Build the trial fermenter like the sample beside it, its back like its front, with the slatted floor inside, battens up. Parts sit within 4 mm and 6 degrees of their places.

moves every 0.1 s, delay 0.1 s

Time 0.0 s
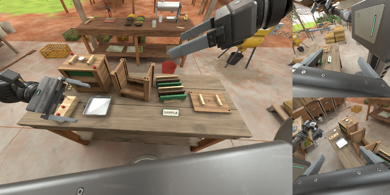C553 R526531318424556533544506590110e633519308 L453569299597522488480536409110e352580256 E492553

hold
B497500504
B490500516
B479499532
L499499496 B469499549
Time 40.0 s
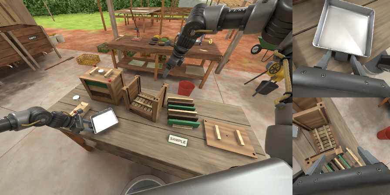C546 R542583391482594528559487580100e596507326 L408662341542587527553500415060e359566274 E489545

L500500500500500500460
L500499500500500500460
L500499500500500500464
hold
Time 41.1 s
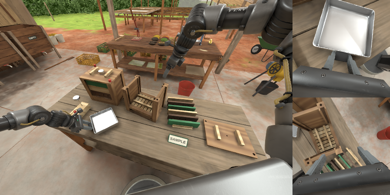C546 R542583391482594528559487580100e596507326 L408660341542587526553501415036e359564274 E489545

L520469493501497499500
L534478489500494499500
L546490485500488499500
L552497484501483498500e506505510
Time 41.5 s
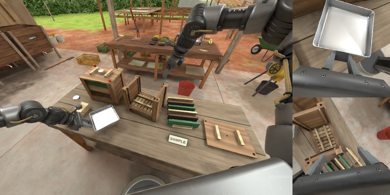C546 R542583391482594528559487580100e596507326 L414649338540587528556501417036e357560272 E489545

L555503483502479498500
L555505483502478498500
L555508483501480498500
L554510483501482499500
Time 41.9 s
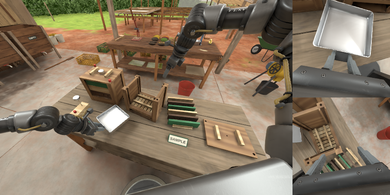C546 R542583391482594528559487580100e596507326 L435650332531586540577502436036e362563279 E489545

L554511484501487499500
L551510485501493499500
L550512485
L544512486e550511533
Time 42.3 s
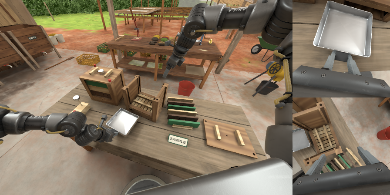C546 R542583391482594528559487580100e596507326 L456654325524585546588501452036e379571297 E489545

L533510489e539509523
L520507493
L509504496
L502500499
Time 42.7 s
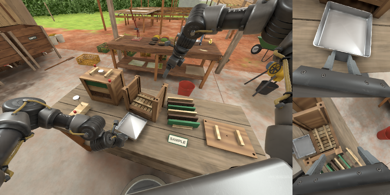C546 R542583391482594528559488580100e596507326 L470659320524586546588501452036e395576307 E489545

hold
hold
hold
hold
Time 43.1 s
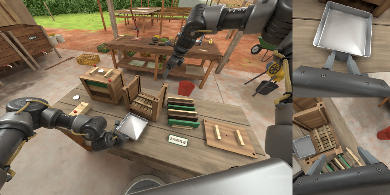C546 R542583391482594528559487580100e596507326 L471659320524586546588501452036e396576308 E489545

L503499502503499499500
L505499505505499498500
L508499509505499498500
L508499514
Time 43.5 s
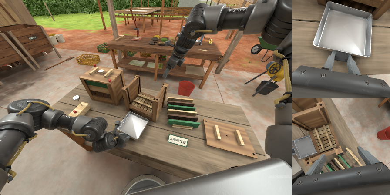C546 R542583391482594528559487580100e596507326 L472659321525584549588501453036e396577307 E489545

L509499517
L509499517
L510498519
L511498521
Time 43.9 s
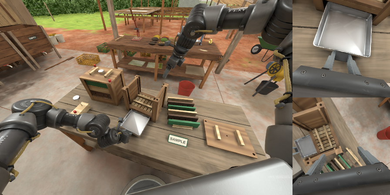C546 R542583391482594528559487580100e596507326 L476660328525583550589502454036e398578308 E489545

L514499526
L516500530
L517500532
L516500532e518496508
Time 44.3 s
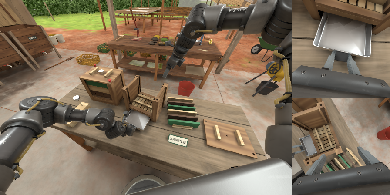C546 R542583391482594528559487580100e596507326 L482660339525583550588502453036e404577311 E489545

L516499532
L515499531
L513499525
L510499518
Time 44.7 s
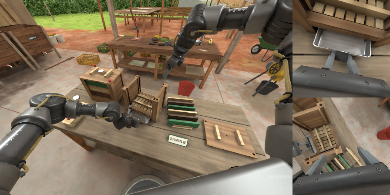C546 R542583391482594528559487580100e596507326 L488660351525583550588502453036e411576314 E489545

L505498510
hold
hold
hold
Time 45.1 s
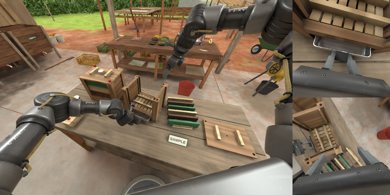C546 R542583391482594528559487580100e596507326 L490660355525583550589502454036e414576315 E489545

hold
L501500503
L503500507
L505499510
L505499511
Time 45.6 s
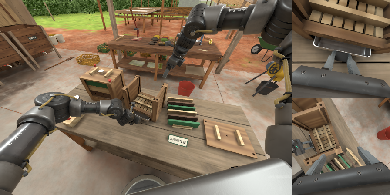C546 R542583391482594528559487580100e596507326 L490660356525583550589502453036e415576315 E489545

L505499511
L505500510
L504500508
L503500506500500500516
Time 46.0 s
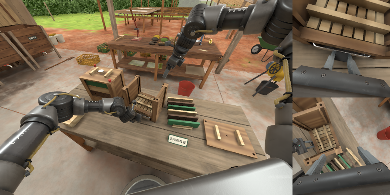C546 R542583391482594528559487580100e596507326 L493660361525583550588502453036e418576316 E489545

hold
hold
hold
hold
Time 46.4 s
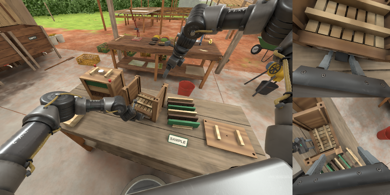C546 R542583391482594528559487580100e596507326 L493660362525583550588502453052e419576316 E489545

L501500500
hold
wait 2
L500500500500500500460
L500500500500500500460
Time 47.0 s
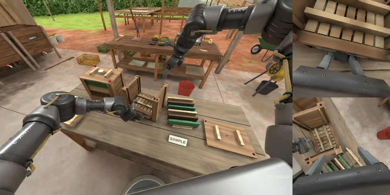C546 R542583391482594528559487580100e596507326 L493660362525583550588502453052e419576316 E489545

L500500500500500500460
L500500500500500500463
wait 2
L500500501
L501500502
L501500503
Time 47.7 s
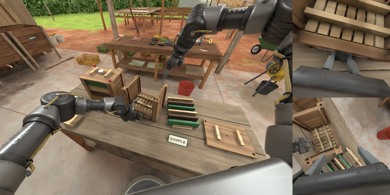C546 R542583391482594528559487580100e596507326 L493660362525583550588502453036e419576316 E489545

L501500503
L501500502500500500516
hold
hold
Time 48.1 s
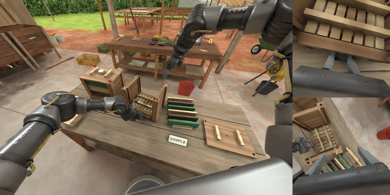C546 R542583391482594528559487580100e596507326 L494660363525583550588502453036e420576316 E489545

hold
hold
hold
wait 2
R505503499500500500460 L499495498
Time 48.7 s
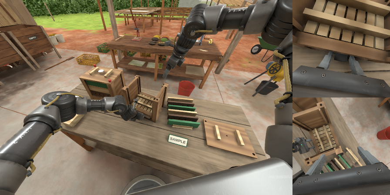C546 R542583391482594528559487580100e596507326 L494660363525583549588501453052e420576316 E489545

R512507499500500500460 L497488494
R522517499500498501460e523516500 L494480489
R530526498499495501460e531525501 L492474485
R536535498499491502460 L491472488
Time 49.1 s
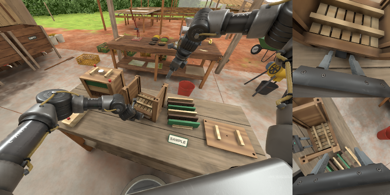C546 R548588391481594528557488581073e601509326 L492655360525583550588501453052e418574316 E489545

R537540498498489503464 L489472494
R537544497498487503500e533535497 L476473497
R536544497497486503500e528535497 L461474497499500501500
R533545495497485503500e523534497 L448480496498500503500e459475486
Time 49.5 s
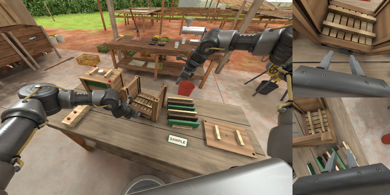C546 R562604390473594521544492590030e614522325 L484644357525583550589502454052e410566316 E489545

R531545493497485503500e519534498 L443487495496500504500e461477484
R529547492498486502500e515534499 L441493494494499506500
R527550492498487502500 L440497494492499508500
R519550494498489502500 L439500494492499509500
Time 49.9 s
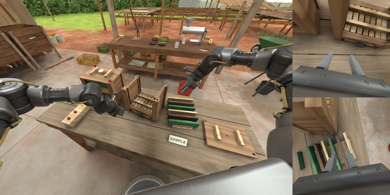C546 R575623387467594512525497597030e622536324 L462638356519587545589505454052e395556310 E489545

R510545495498492501500 L439502494492499508500
R502533498499495500500e495524506 L438503494493499507500
R498520499 L439504494495499506500
R497509500 L444505495497499504500
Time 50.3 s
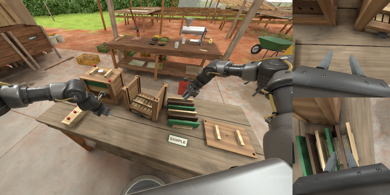C546 R579639385464593506515500599030e622546326 L438639353509593536588510454052e383552302 E489545

R499503499 L452504495498499502500
L465503497
L477502498
L490501499
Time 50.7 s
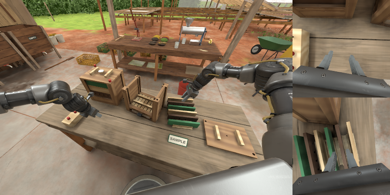C546 R578641385464593506515499599030e622549326 L420641352506594534589511455052e373552294 E489545

L497501500
hold
L500500500
hold
R498502500
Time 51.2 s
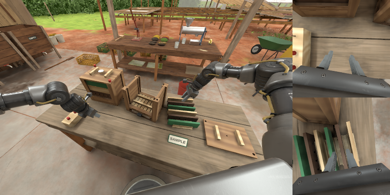C546 R578641385464593506515499599030e622549326 L419641352506594534589511455052e371553292 E489545

R497507501
R494516502500499501500
R491525502
R489529502
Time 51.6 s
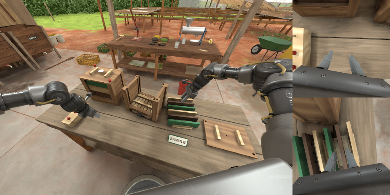C546 R577644386464593506515500599030e621551327 L419641352506594534589511455052e371553292 E489545

R489528501
R491523501
R493517501
R496510501
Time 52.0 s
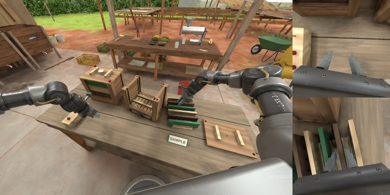C546 R573655386464593505514500599030e616558330 L419641352506594534589511455052e371553292 E489545

hold
hold
R500499500500500500470
hold
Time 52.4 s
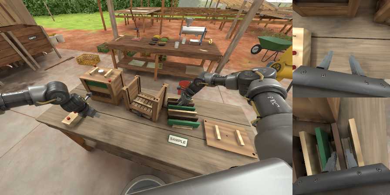C546 R572657386464593506514500599030e615560330 L419641352506594534589511455052e371553292 E489545

hold
hold
hold
hold
R500494499
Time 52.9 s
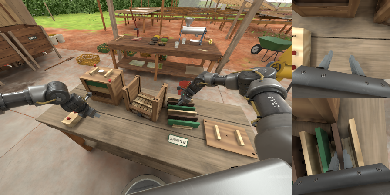C546 R572657387464593506514500599014e615559330 L419641352506594534589511455052e371553292 E489545

R500486499
R500472500
R501461500
R502450502
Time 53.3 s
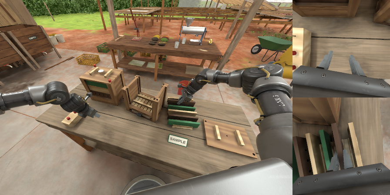C546 R572650386464593506514499599014e616556330 L419641352506594534589511455052e371553292 E489545

R505445504
R509443510
R511445514
R508446519
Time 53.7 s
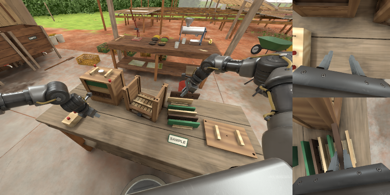C546 R575628389463593506514499599014e619544328 L419641352506594534589511455052e371553292 E489545

R503448520500501499500
R493449521500505498500
R482451520499509497500
R469457517499513497500
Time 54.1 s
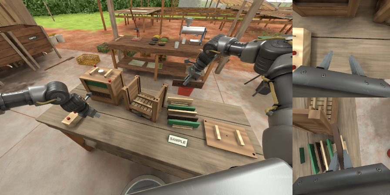C546 R575608397465593507519500598014e612533329 L419641352506594534589511455052e371553292 E489545

R460464514499516496500
R453472510499516496500
R449476507499515496500
R447482504499511497500
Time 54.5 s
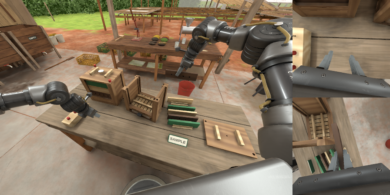C546 R558594403472595512539500592014e598525333 L419641352506594534589511455052e371553292 E489545

R445485502499507498500
R444490501
R442493501500501500500
R442497501
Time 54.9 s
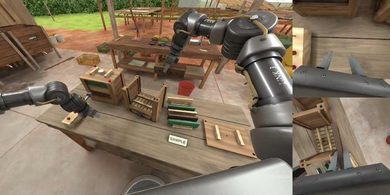C546 R536589404475596513547500588014e581521336 L419641352506594534589511455052e371553292 E489545

R444501501
R449508502
R458515503
R473518502
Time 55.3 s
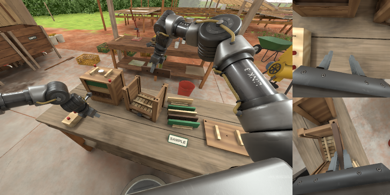C546 R515590405475596513547500588014e561523338 L419641352506594534589511455052e371553292 E489545

R488515501
R499508500
hold
hold
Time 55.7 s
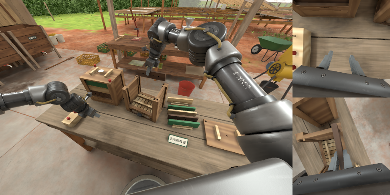C546 R510595405475596514547500588014e554528338 L419641352506594534589511455052e371553292 E489545

R499500500
R499500500
R499502500
R500505500
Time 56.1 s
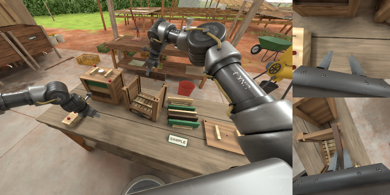C546 R510596405475596514547500588014e554528338 L419641352506594534589511455052e372553292 E489545

R500509500
R499511500
R498510500
R498509500500500501500
